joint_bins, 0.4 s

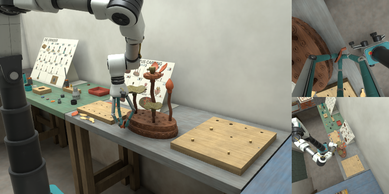R joints 81 60 -123 106 -112 53 109, 366 -288 44, 2 -3 -100, -60 80 -3, 4, tips 0 -16 199, 4 1 199, -5 2 199. Torso joints 487. Base. Camera -303 -1208 543, 63 71 -31, 74 -68 -4

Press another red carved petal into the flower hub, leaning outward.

134 131 129 135 129 136 124 3 128 128 128 128 128 128 128 128 128 128 128 128 128
